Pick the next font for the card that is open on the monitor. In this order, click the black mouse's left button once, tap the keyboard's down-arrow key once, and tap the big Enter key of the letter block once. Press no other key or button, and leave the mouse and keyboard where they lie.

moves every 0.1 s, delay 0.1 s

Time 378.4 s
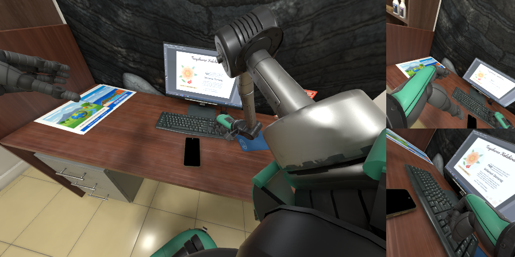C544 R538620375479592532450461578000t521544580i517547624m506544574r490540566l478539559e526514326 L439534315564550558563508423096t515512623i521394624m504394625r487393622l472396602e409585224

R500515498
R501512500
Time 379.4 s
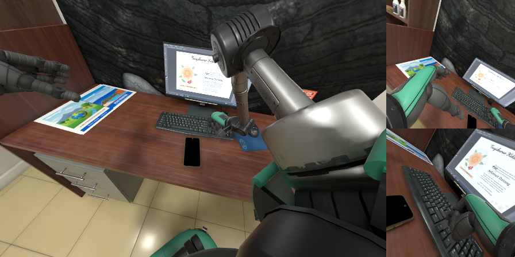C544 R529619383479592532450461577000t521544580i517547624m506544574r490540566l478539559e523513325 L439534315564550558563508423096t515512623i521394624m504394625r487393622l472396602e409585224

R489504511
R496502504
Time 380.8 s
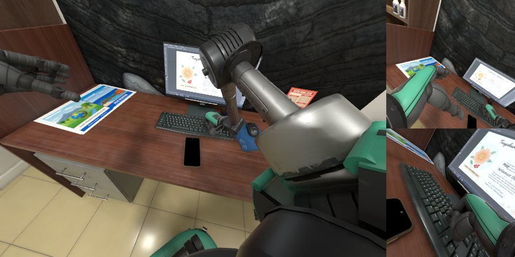C544 R526625386479592533450461577000t521544580i517548624m506544574r490540566l478539559e519520325 L439534315564550558563508423096t515512623i521394624m504394625r487393622l472396602e409585224

R501482499500500500500
R503470495
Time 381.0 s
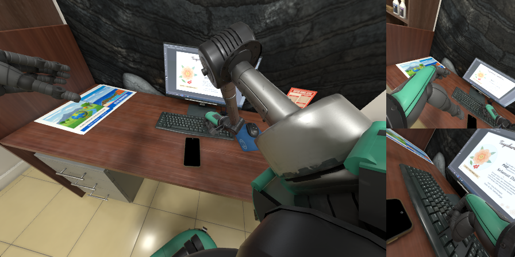C544 R526623385479592533450461578000t521544580i517547624m506544574r490540566l478539559e519520325 L439534315564550558563508423096t515512623i521394624m504394625r487393622l472396602e409585224

R507464489
R512461480
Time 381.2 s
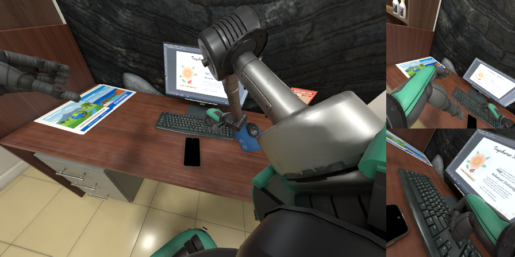C544 R527616384479592533450461577000t521544580i517547624m506544574r490540566l478539559e518515323 L439534315564550558563508423096t515512623i521394624m504394625r487393622l472396602e409585223

R517461473
R521465468e511466487
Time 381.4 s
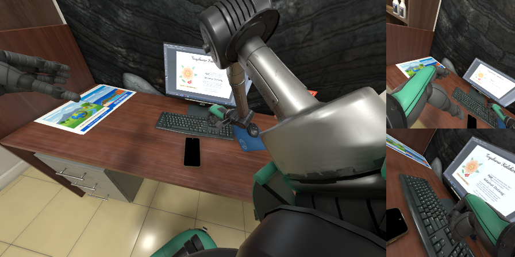C544 R530608379479592533450461577000t521544580i517547624m506544574r490540566l478539559e518508320 L439534315565550558563508423096t515512623i521394624m504394625r487393622l472396602e409585224

R522470467e525462488
R517480474e531467491
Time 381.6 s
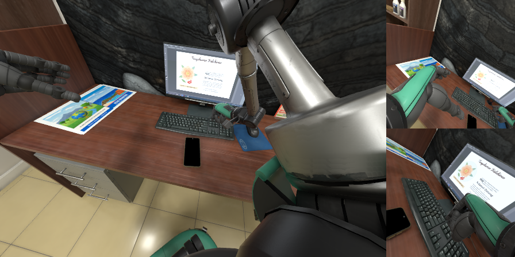C544 R536599371479592533450461577000t521544580i517547624m506544574r490540566l478539559e522496316 L439534315565550558563508423096t515512623i521394624m504394625r487393622l472396602e409585224

R511489483e527478494
R505495492e516489497
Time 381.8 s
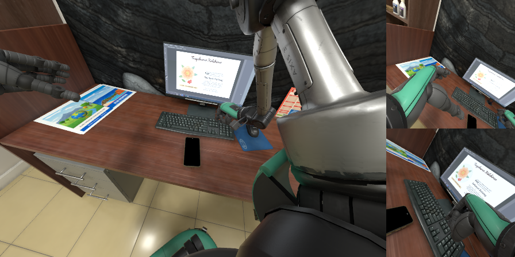C544 R537597368479592533450460577000t521544580i517547624m506544574r490540566l478539559e525493315 L439534315564550558563508423096t515512623i521394624m504394625r487393622l472396602e409585224

hold
hold
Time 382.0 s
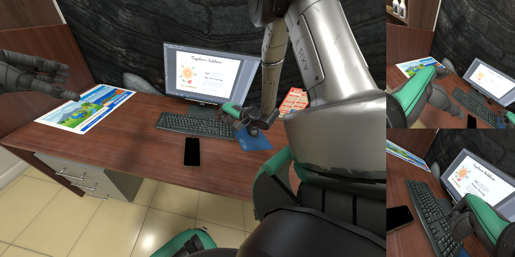C544 R538596366479592533450461577000t521544580i517547624m506544574r490540566l478539559e529490314 L439534315564550558563508423096t515512623i521394624m504394625r487393622l472396602e409585224

hold
hold
Rt500500507i499509502m500500504r500500501
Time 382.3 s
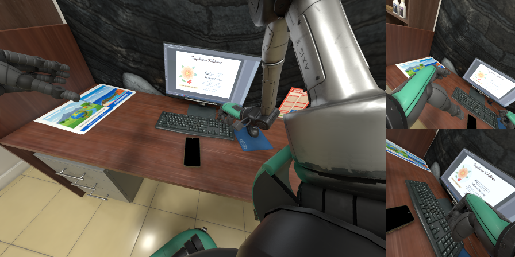C544 R538596366479592533450461577000t521544580i517547624m506544574r490540566l478539559e529490314 L439534315564550558563508423096t515512623i521394624m504394625r487393622l472396602e409585224

Rt498492529i499527505m499503521r500498513l501498506
R500500500t495468543i500546503m498524542r499510539l500500526
